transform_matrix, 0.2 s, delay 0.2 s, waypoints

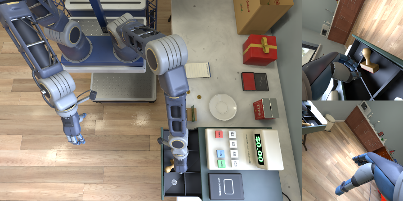R 633 2 299, 0 0 -100, 100 0 0, 81, tips 13 -10 103, 18 89 104, 3 90 105, -11 90 102. L 776 389 95, 4 22 -97, -100 3 -4, 12, tips 13 -27 105, 20 -52 105, 5 -51 105, -8 -34 55. Camera 694 261 974, -24 -1 -97, 0 100 -1
right matrix: 0.001 1.000 -0.001 0.633 1.000 -0.001 0.000 0.002 0.000 -0.001 -1.000 0.299; gripper: 0.081; thumb: 0.013 -0.010 0.103; index: 0.018 0.089 0.104; middle: 0.003 0.090 0.105; ring: -0.011 0.090 0.102
left matrix: -0.019 -0.999 0.042 0.776 -0.975 0.028 0.222 0.389 -0.223 -0.036 -0.974 0.095; gripper: 0.012; thumb: 0.013 -0.027 0.105; index: 0.020 -0.052 0.105; middle: 0.005 -0.051 0.105; ring: -0.008 -0.034 0.055

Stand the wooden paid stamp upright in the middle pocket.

right matrix: 0.001 1.000 0.000 0.633 1.000 -0.001 0.001 0.002 0.001 0.000 -1.000 0.299
left matrix: -0.019 -0.999 0.042 0.788 -0.975 0.028 0.221 0.368 -0.222 -0.036 -0.974 0.098; gripper: 0.044; thumb: 0.013 -0.011 0.104; index: 0.020 -0.068 0.105; middle: 0.005 -0.068 0.105
